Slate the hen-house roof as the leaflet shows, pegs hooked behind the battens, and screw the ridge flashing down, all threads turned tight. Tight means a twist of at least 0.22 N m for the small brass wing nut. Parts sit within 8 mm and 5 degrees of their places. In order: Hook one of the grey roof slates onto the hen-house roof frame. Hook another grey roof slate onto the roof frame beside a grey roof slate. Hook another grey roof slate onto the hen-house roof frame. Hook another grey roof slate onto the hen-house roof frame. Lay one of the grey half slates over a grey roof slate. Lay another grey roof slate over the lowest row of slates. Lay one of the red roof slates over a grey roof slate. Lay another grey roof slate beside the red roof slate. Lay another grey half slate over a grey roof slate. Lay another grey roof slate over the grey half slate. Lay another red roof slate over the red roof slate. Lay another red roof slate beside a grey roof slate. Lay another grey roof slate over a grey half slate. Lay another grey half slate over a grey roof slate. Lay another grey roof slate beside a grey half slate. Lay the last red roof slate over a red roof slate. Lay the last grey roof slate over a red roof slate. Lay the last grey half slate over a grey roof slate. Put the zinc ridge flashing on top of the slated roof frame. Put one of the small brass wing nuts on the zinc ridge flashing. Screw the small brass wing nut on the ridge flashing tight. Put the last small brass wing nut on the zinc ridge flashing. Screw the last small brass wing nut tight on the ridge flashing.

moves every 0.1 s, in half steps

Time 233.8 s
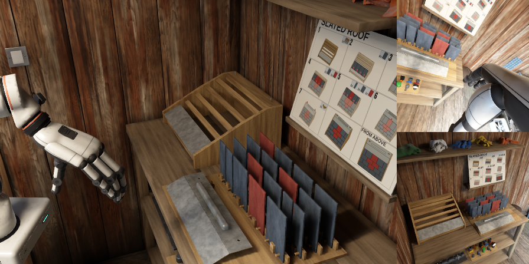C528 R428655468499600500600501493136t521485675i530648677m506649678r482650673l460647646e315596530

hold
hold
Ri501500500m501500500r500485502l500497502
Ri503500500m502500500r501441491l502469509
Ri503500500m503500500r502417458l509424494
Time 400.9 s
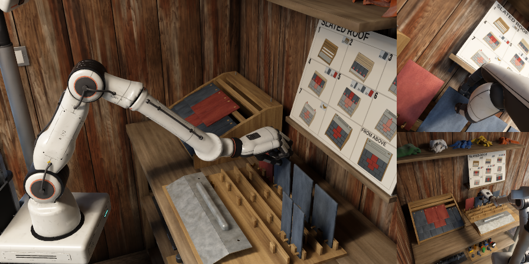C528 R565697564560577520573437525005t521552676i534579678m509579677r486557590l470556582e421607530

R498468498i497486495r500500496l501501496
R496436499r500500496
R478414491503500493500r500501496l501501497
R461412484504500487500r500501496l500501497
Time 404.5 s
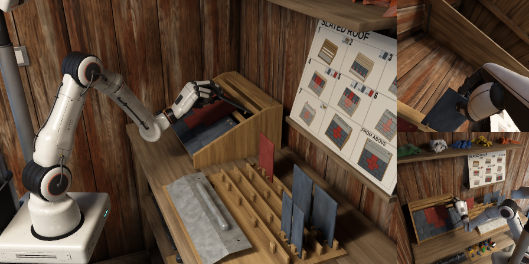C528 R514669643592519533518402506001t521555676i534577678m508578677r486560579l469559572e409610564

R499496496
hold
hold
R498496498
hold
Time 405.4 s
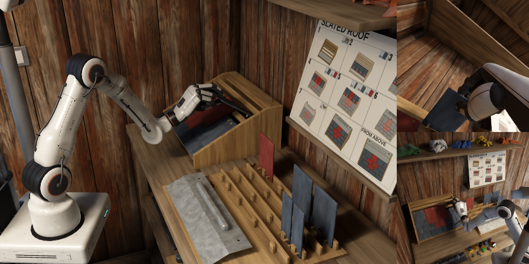C528 R516673644593520532519402506001t521555676i533577678m509578677r485561580l469559572e411612567

R502520498
R500514498
R500514498
R498516498
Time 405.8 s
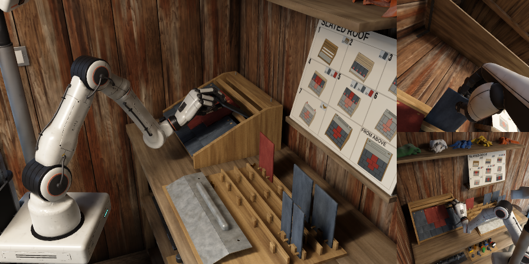C528 R517678644593520532519402505001t521555676i533577678m509578677r485561580l469559572e414615569

R491518497500500500500
R483522493499500504500
R476532490497500509500
R474540488496500511500
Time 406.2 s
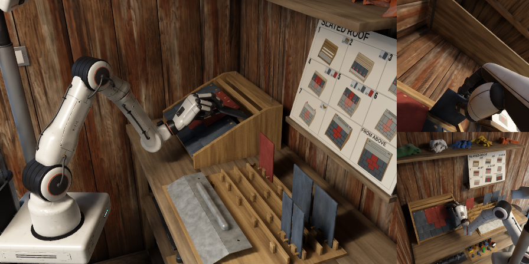C528 R514684643592523532522403507000t521554676i533576678m509577676r485561580l469559572e413615570

R476546490496500513500m499490495
R481546493496502513500
R487534496495502509500i498490496m499492497
R493516497497500505500
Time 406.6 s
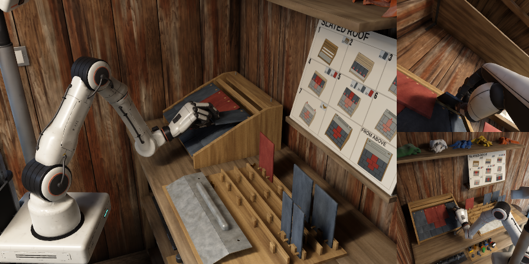C528 R510694642590531531530405509001t521552677i533574677m509575675r485561580l469559572e413616572

hold
hold
R497498496
R500504498497500507500t502514496i499496499m500497499
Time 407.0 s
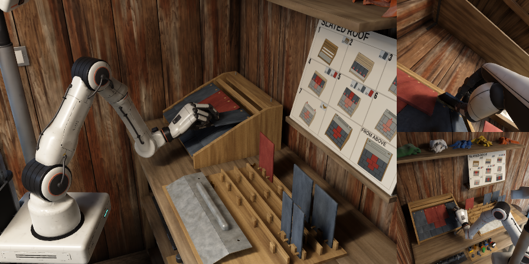C528 R510694642590532531530405510001t521552677i533574677m508575675r485561580l469559572e413616572

R504514499496500515500t500499500i500499500m500499500
R506522499495500517500i500501500m500501500
R504528499t500501499i500502500m500502500
R495526497t500503499i500503500m500502500
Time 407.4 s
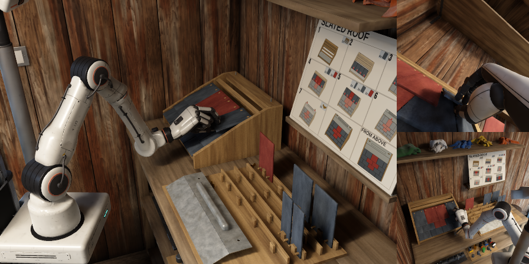C528 R510700642587539530537408512010t521546678i534577677m509578676r485561580l469559572e412616572

R485520494499500504500t500503499i500503500m500502500
R478520489499500504500t500498499i500507500m500505501r500499502l501498504
R471520486i500507500m500506501r500497509l500498504
R463512486i499506499m500505500r500499507l501498508
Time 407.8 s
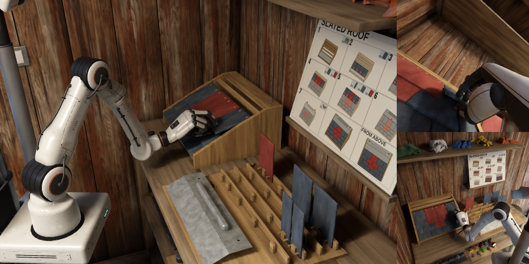C528 R506703640586540530538409512013t522552675i534586678m509586677r486558585l469557576e412616573

R451496484t500492502i500504500m500504501r500499504l501498506
R459480474497500509500t500493502i500500501m500500501r500500503l500500504
R480470461495500519500t500499501r500500503l500500502
R503464443494502525500t500502500i500498500m500498500r500500503l501500503
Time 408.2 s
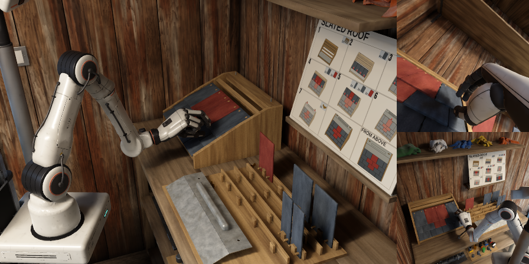C528 R499700633582549529547413514021t521544677i534587678m509587678r486558590l469556582e405609566

R522462422494504527500r500500503l501500502
R532464408494506525500m500499500l501500502
R535466405493508521500r500499502
R535466405495508521500r500499502
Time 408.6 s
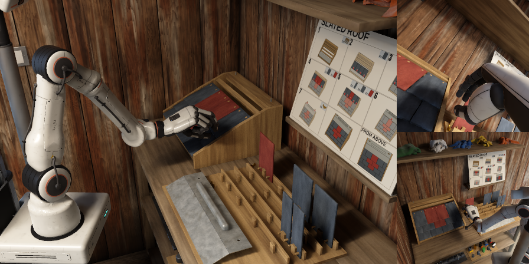C528 R506694613573564522562423515019t521546677i534586678m509586678r486558593l470556584e395599545

R537466405495508521500l500499500
R539466403495508519500
R539468405493508519500
R542470406493508519500
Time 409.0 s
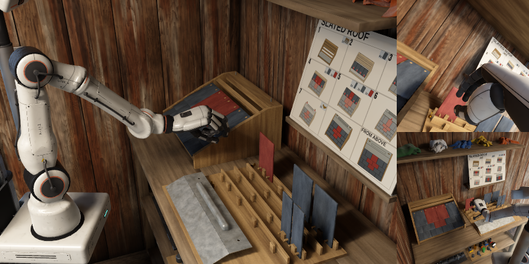C528 R514688592563576516575435515018t521546677i534586678m509586678r486557594l469555584e384595531

R544472408493508517500
R548474409493508517500
R552474407493508517500
R550476409493506519500
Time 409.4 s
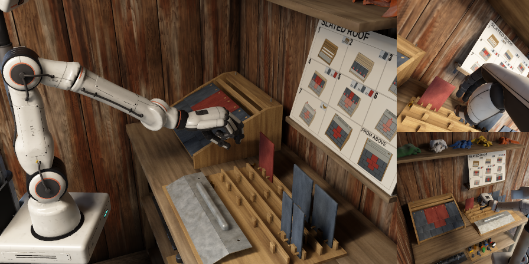C528 R524683572552585509584447514018t521546677i534586678m509586678r486557594l469555584e379595527

R550478411493504519500
R554482408493502517500
R556488408493502519500
R556490406493500519500
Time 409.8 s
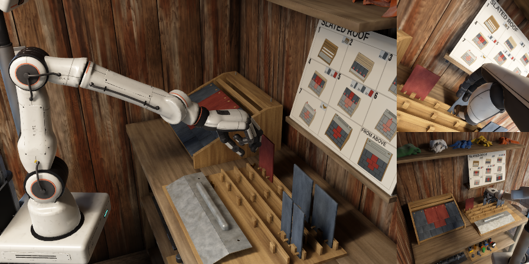C528 R536680552538593505591462516018t521546677i534586678m509586678r486557594l469555584e385595528

R553492404493500519500
R553494404495498517500
R554494406495498517500
R550496407494496515500
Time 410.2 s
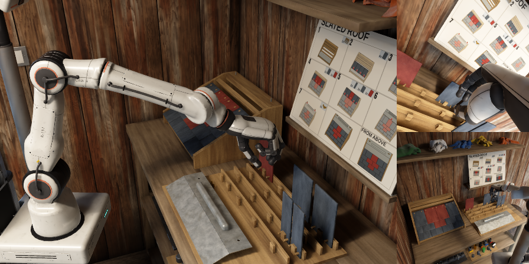C528 R547679531523597502595477520018t521546677i534586678m509586678r486557594l469555584e400598525

R546498408494496515500
R542500406494496515500
R540502408494494515500
R534506420496492515500
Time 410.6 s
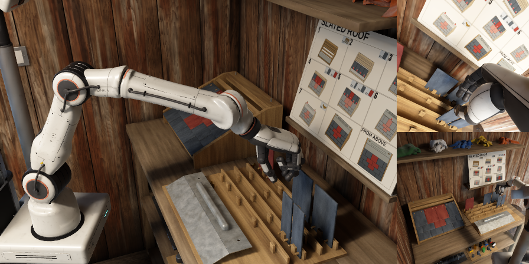C528 R556680511510599499596490525018t521546677i534586678m509586678r486557594l469555584e416604519

R525508439499488516500
R514514461500488514500
R506526485502492510500
R500524500501496506500
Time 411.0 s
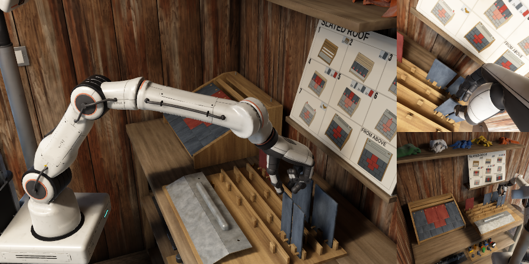C528 R558685504500600500595500533018t521546677i534586678m509586678r486557594l469555584e428612513

R496510503
R496500501
hold
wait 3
R498498502
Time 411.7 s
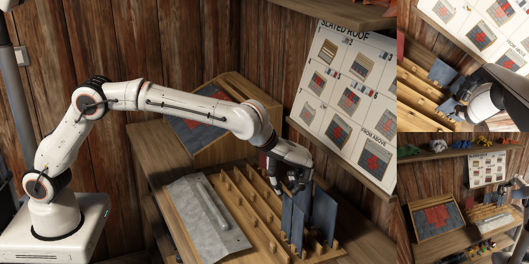C528 R558686504500600500595500533018t521546677i534586678m509586678r486557594l469555584e429612513

hold
hold
hold
R500518500
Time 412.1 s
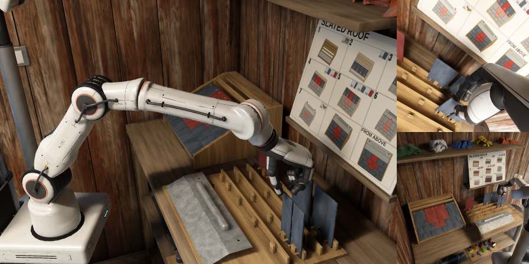C528 R558686504500600500595500533018t521546677i534586678m509586678r486557594l469555584e429612513

R504538499
R504544499
R502534500
R500518500
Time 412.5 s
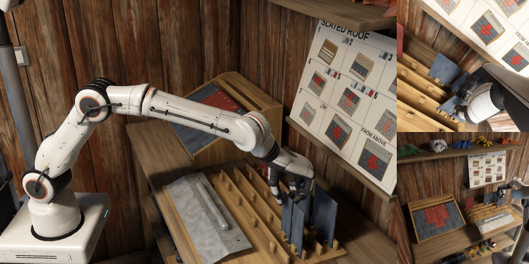C528 R560695504499600500595501533018t521546677i534586678m509586678r486557594l469555584e431614513

hold
hold
hold
Rt500503500i500497500m500497500
Rt500506500i500495500m500495500
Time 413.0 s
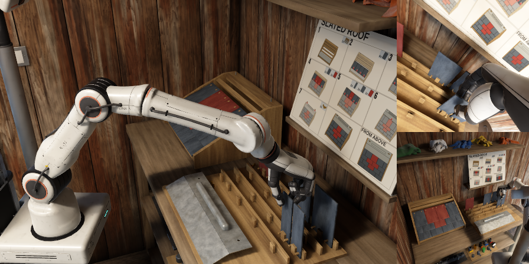C528 R560695504500600500595500533015t522548677i534585678m509584678r486557594l469555584e431614513

Ri500495500m500494500
Rt500505500i500495500m500494500
Rt500505500i500495500m500494500
Rt500505500i500495500m500494500
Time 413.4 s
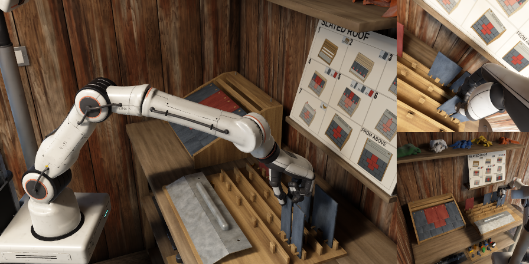C528 R560695504500600500595500533004t522553677i534578678m509578679r486557594l469555584e431614513

Rt500500499i500494500m500499500
Rt500507498i499497499m500496498
Rt501518494i498494497m499492495r500501496l501501497
Rt503528489i497491495m499488493r500500496l501501496
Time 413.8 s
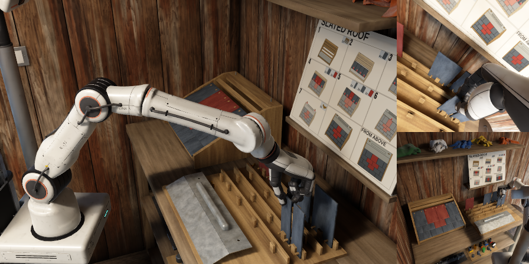C528 R560695504500600500595500533001t521554677i533577678m509577678r486558592l470556583e431614513

R498494498t503529489i497488495m499487493r500500496
R498466498m499486493r500500496l501501496
R498434500500500498500i498487495r500500496
R495410507501502494500r500501496l501501497
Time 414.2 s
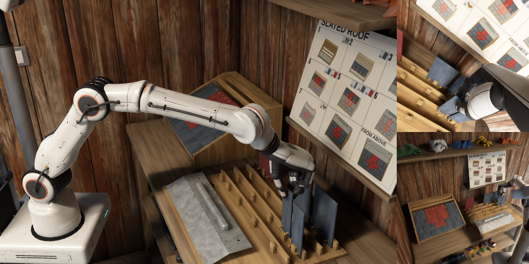C528 R560686504501600500595499533000t522556676i534577678m509577678r486557587l470557578e430613513

R489406518502502489500r500501496l500501497
R481420548503502483500
R474446577503500483500r500501496l500501497
R469464596506500485500
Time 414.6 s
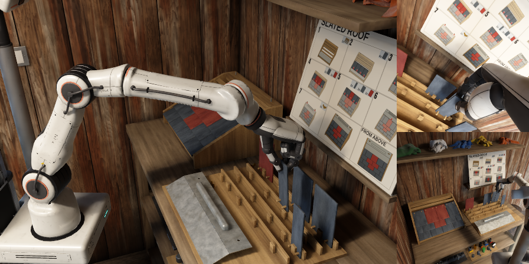C528 R556671517513599503594487531000t522556676i534577678m509577678r486559582l469558574e419606518

R465470597506498487500r500501497l500501497
R461474595506498489500
R460478593506498489500r499502498
R459480596506496487500
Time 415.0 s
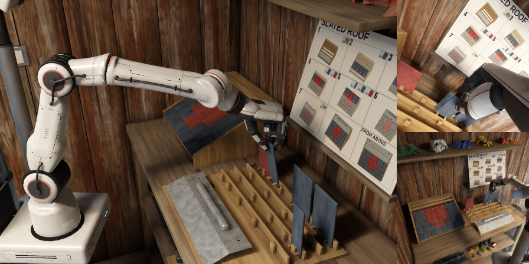C528 R549666539522597507592477532000t522556676i534577678m509577678r486560580l469559572e405599524

R454478594506496487500
R454476590506496487500
R454476590508496487500
R454476590508496487500
